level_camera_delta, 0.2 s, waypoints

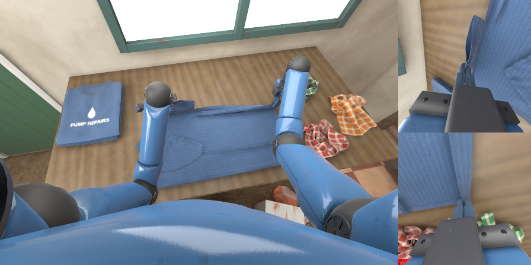R 368 675 521, 0 100 0, -18 0 98, 6. L -133 581 451, -7 85 52, 17 52 -84, 2. Base. Camera 1524, 0 88 47, 100 0 0

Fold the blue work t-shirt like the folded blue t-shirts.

R500501501500501500501 L500501500500500500498 B500500500
